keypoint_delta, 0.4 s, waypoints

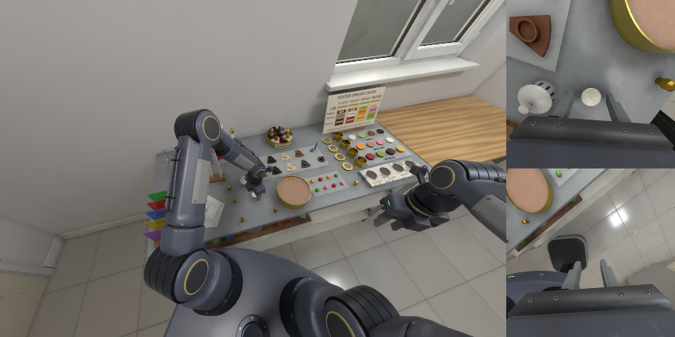R 378 474 170, 0 100 0, 97 0 -24, 35. L 9 766 434, 0 100 0, 51 0 -86, 60. Base. Head 14 52. Camera 787, 0 79 62, 100 0 0

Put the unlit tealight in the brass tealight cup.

R500500500500500500500500500 L500500499488500522512500480 B500500500
